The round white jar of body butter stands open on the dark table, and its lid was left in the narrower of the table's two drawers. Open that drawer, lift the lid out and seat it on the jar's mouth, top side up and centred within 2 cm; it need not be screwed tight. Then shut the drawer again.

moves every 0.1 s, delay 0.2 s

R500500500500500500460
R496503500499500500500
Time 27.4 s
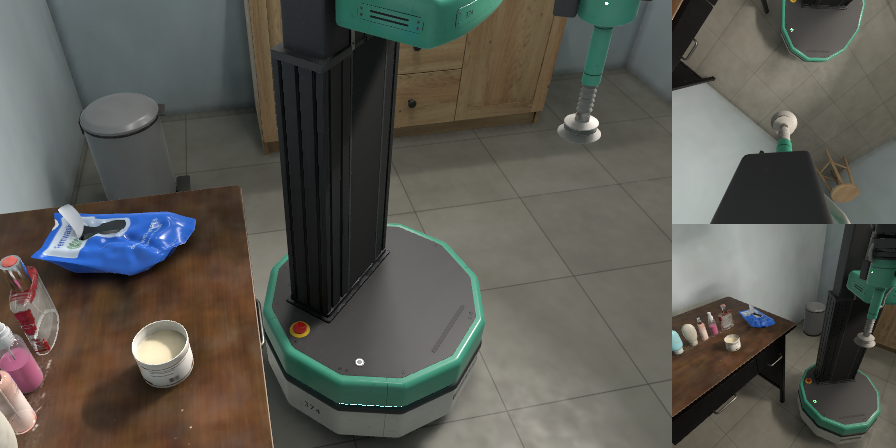C542 R569588386506600499547498588040e547480454

R490509501498500500500
R482516502495501501500
R474524503493502501500
R468530503491502502500
R464534503490502502500
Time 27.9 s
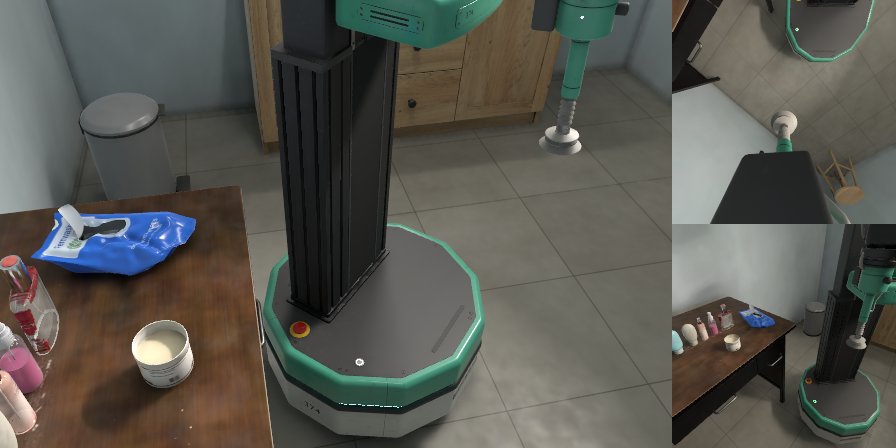C542 R562595387506600493548504588000e545479455

R463535504489502502500
R462534504489502503500
R461534504489502503500
R462534504489503503500
R462535505489504504500
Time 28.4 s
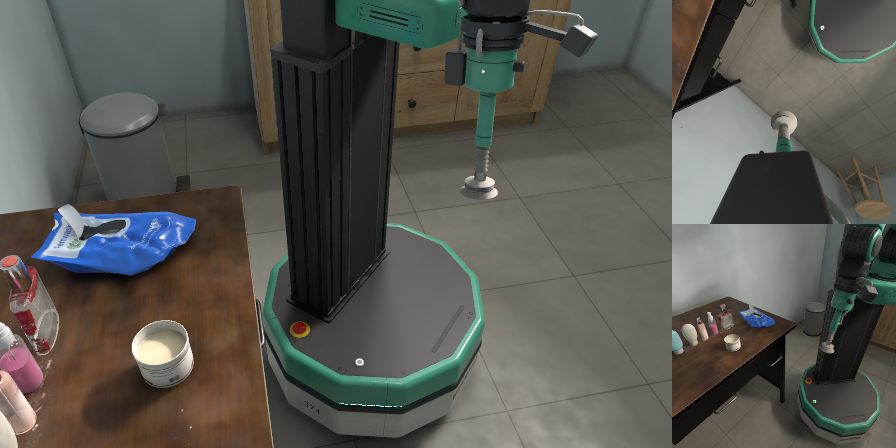C542 R542614389502596473551522583000e539482452

R462536506489504504500
R460534506490505506500
R461531505492507510500
R464529504494509514500
R468527505496509515500
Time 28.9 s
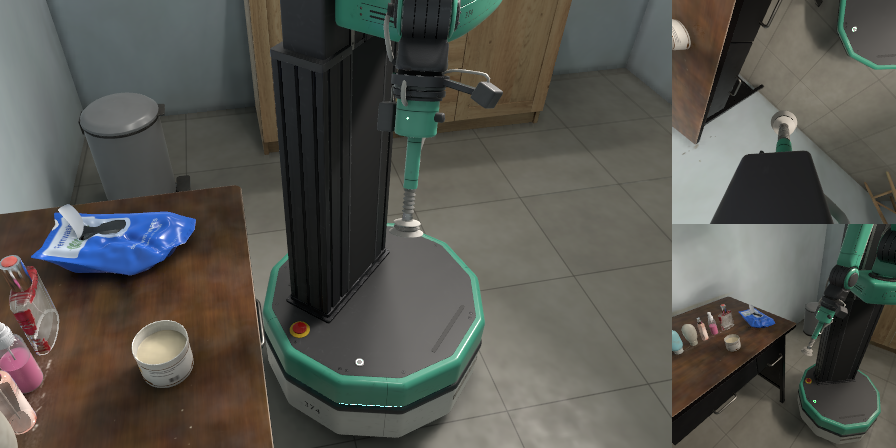C542 R524631392492591458554539574000e533490441

R471525505497510516500
R473523504498510516500
R476520504499510516500
R477519504499510516500
R478519505499509516500
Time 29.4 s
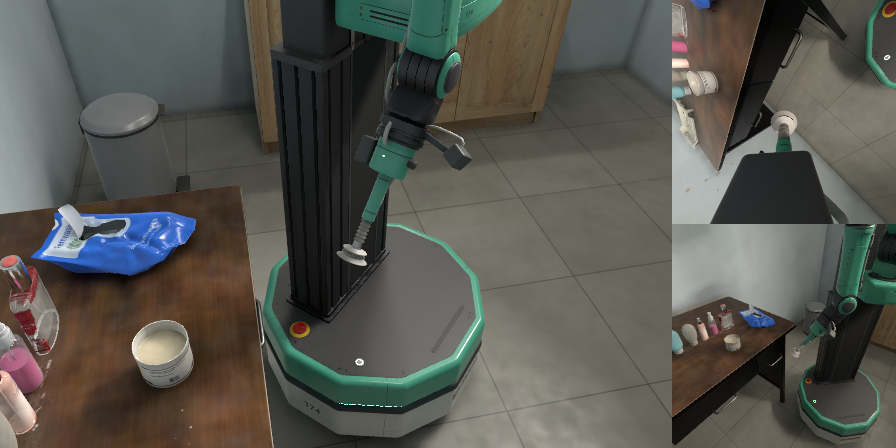C542 R506646395458580458552559561000e535511424

R477519506499509516500
R477518505498510516500
R478518505498510516500
R478518504499509516500
R478517503498508515500
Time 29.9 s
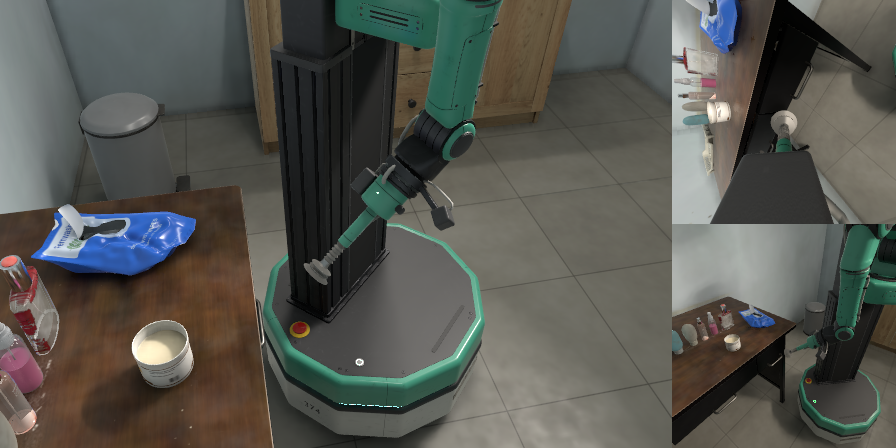C542 R493657397429562467542575551000e542534414

R477517504498509515500
R476517505498509515500
R472517504499508513500
R466517503499506510500
R467514500499503506500
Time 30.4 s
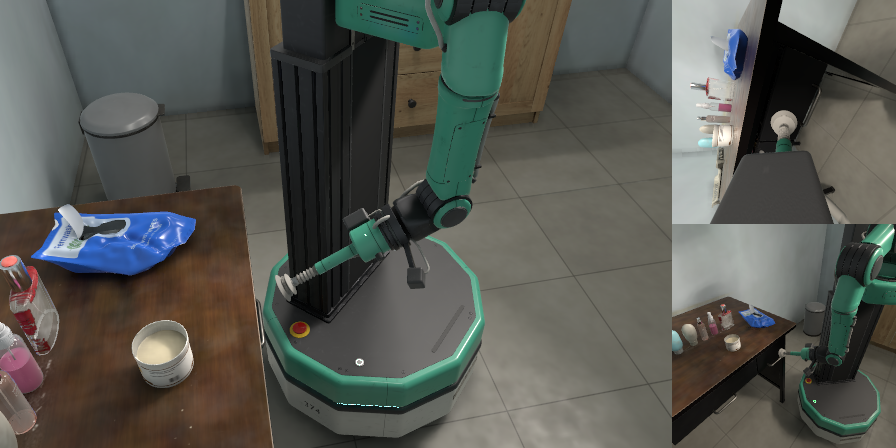C542 R481665399412541478529585544000e542555412

R474510498500501502500
R481506496
R487504497
R491504498
R491503498
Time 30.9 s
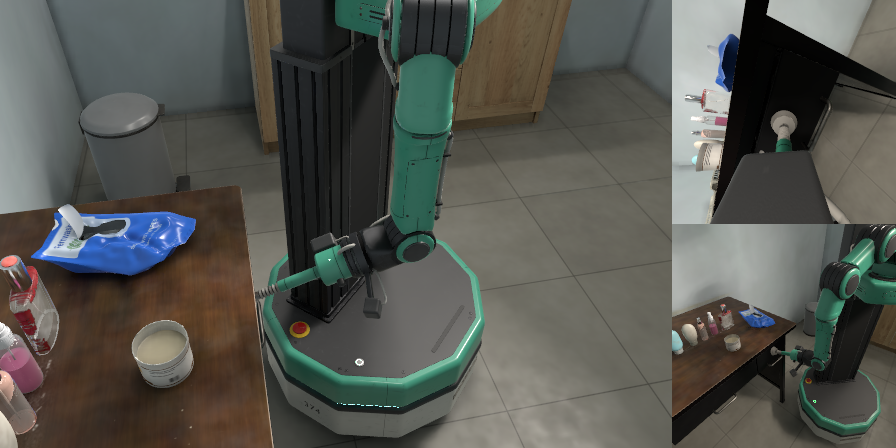C542 R467672398408534482524587543000e531568413

R493501499
hold
R498498500
hold
hold
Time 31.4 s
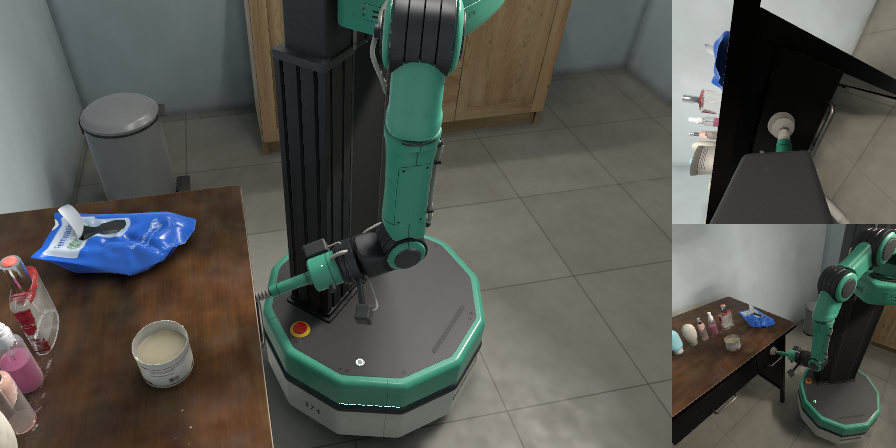C542 R464673398407532482522588542000e527572415

R503498501
R509499502
R519499504
R528499506
R536499507
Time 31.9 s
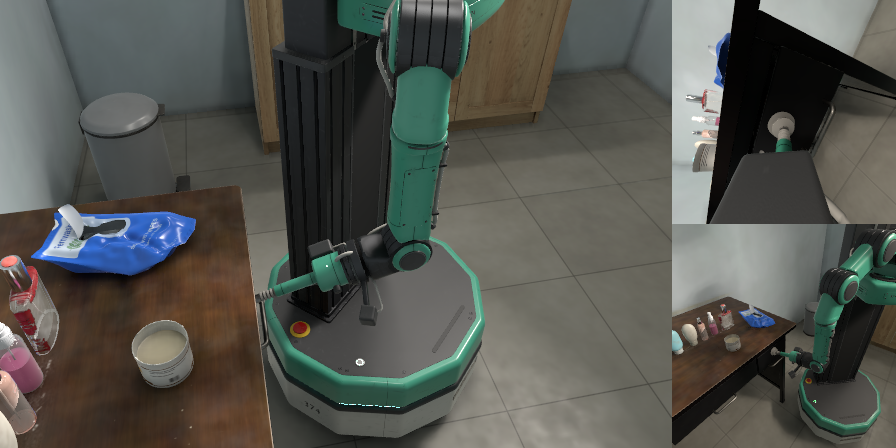C542 R467673398406530482521588542000e529573414

R542500509
R545500509
R546500510
R546501510
R545501510
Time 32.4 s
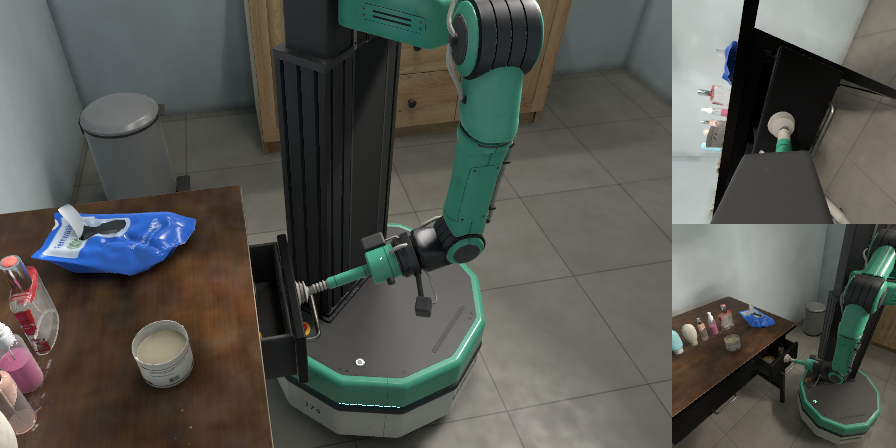C542 R491673403406530482520589542000e554573416

R544501509
R544501509
R541502509
R534502508
R526502506
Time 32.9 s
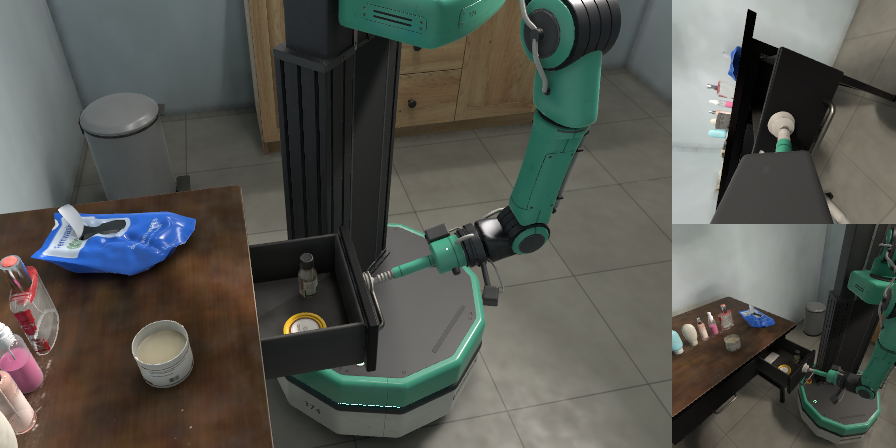C542 R516673408406530482520589542000e576573424

R517502505
R509502503
hold
hold
R499502501501499495530
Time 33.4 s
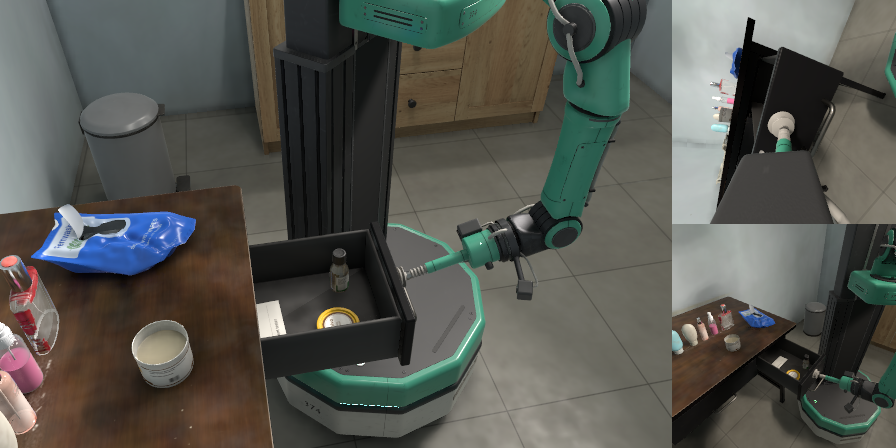C542 R525673410406530482520589542000e583573428

R500501501
R502500501
R505498501
R509494500501498496500
R513487498503495497500
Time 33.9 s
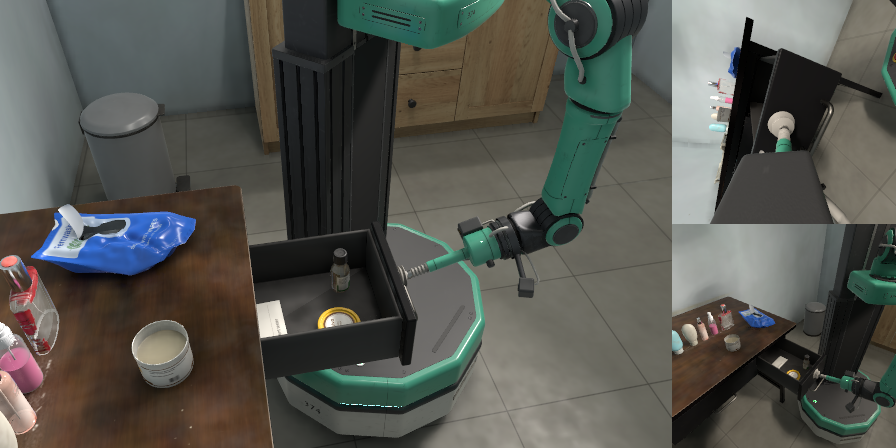C542 R526672410407533482523588543040e584571429

R514479495505492497500
R508473493507489496500
R502470491509486495500
R497471490510486496500
R493473489510486496500
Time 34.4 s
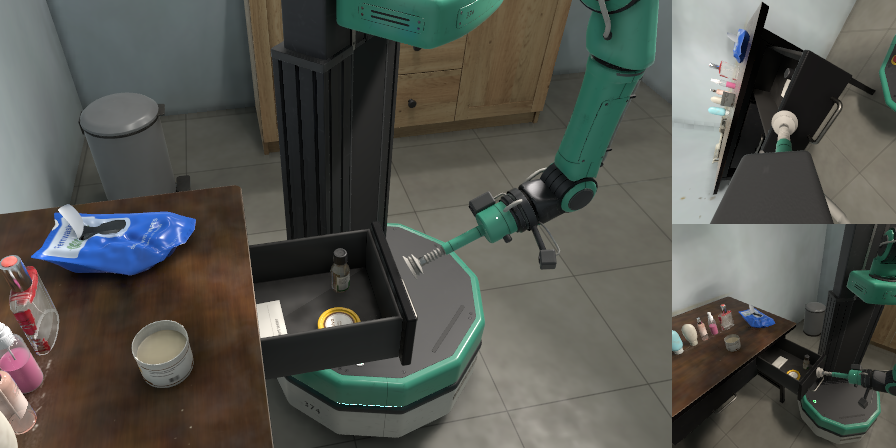C542 R531662408413540472520582553040e588558430

R490478488510486496500
R487483488510486496500
R485490489510486496500
R484495489510486496500
R483497490510486496500
